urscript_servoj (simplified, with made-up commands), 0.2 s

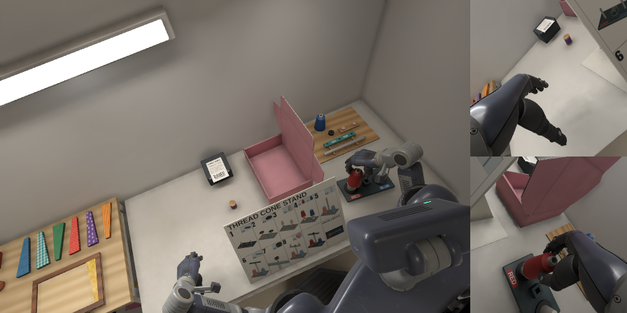R joints 91 27 -51 131 54 -108 -18, 336 -318 142, 0 0 -100, 96 26 0, 34, tips 15 22 124, 24 71 125, 6 71 125, -10 43 56, -22 41 51. L joints 50 29 -4 107 42 -115 -46, 400 381 125, 0 0 -100, -90 43 0, 96, tips 15 12 123, 21 -106 124, 4 -106 125, -13 -107 122, -28 -104 102. Torso joints 553. Base. Camera 59 242 1151, 54 -20 -82, -56 -81 -18
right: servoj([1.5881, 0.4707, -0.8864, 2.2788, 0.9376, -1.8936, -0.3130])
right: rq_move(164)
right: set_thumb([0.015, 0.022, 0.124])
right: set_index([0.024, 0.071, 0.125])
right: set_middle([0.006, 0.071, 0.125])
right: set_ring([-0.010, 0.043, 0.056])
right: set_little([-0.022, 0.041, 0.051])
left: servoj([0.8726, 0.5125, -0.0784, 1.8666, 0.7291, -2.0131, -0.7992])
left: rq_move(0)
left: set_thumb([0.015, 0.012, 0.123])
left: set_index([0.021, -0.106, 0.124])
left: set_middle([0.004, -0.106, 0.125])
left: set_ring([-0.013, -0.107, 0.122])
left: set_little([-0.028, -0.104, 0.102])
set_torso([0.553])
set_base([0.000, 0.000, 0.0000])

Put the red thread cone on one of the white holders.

right: servoj([1.6580, 0.3374, -0.9519, 2.2646, 0.8280, -1.8626, -0.4468])
right: rq_move(203)
right: set_thumb([0.016, 0.036, 0.121])
right: set_index([0.023, 0.064, 0.124])
right: set_middle([0.006, 0.065, 0.123])
right: set_little([-0.021, 0.041, 0.051])
set_base([0.000, 0.000, 0.0001])
